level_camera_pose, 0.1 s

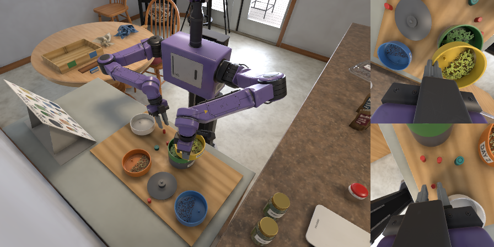R -96 801 735, 25 92 -31, -78 0 -63, 26. L 18 715 488, 0 100 0, 26 0 97, 4. Base. Camera 878, 1 73 68, 100 -2 0
R476700434525592469422500437026 L505679372500600500526500597004 B500500500

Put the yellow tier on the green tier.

R476701434526591469423500436026 L505679372500600500526500597000
